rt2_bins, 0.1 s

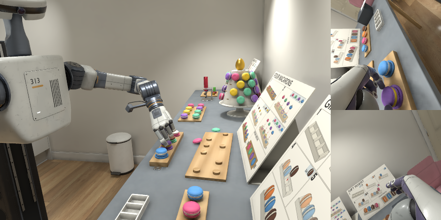R 350 -447 346, 62 73 -31, 77 -63 7, 96, tips 15 -12 123, 21 106 124, 4 106 125, -13 107 122, -28 104 102. L 501 138 36, 35 12 -93, -26 97 2, 21, tips 16 -22 107, 17 -69 108, 6 -46 63, -10 -43 56, -22 -42 51. Base. Camera 725 -673 377, -26 94 -24, 97 25 -7

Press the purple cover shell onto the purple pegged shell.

0 128 128 128 128 128 128 0 128 128 128 128 128 128 128 128 128 128 128 128 128 128 128 128 128 127 128 128 128 241 128 127 127 128 129 128 128 128 128 128 128 128 128 128 128 128 128 128
